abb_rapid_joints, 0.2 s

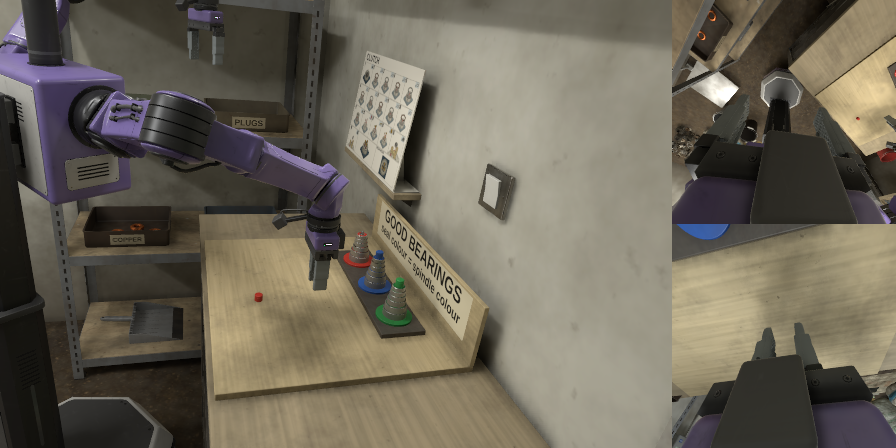R joints 50 114 105 111 -62 -76 54, 305 -568 951, 0 -1 -100, -59 -81 0, 30. L joints 150 6 48 69 13 -115 79, 492 51 1317, 0 0 -100, 0 -100 0, 94. Torso joints 819. Base. Camera -412 -1122 1481, 74 54 -40, 62 -78 11
T_ROB_R: MoveAbsJ [50.3,114.4,105.2,110.9,-61.7,-75.8,54.4], vmax, fine, tool0;
T_ROB_R: g_MoveTo 29.9;
T_ROB_L: MoveAbsJ [150.3,6.3,47.8,68.9,12.5,-115.0,78.6], vmax, fine, tool0;
T_ROB_L: g_MoveTo 94.0;
Set_torso [818.8];
Set_base [0.0,0.0,0.0];

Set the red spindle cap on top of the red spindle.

T_ROB_R: MoveAbsJ [49.4,118.9,100.5,123.5,-69.2,-68.4,60.4], vmax, fine, tool0;
T_ROB_L: MoveAbsJ [150.3,6.3,47.8,68.9,12.5,-114.9,78.5], vmax, fine, tool0;
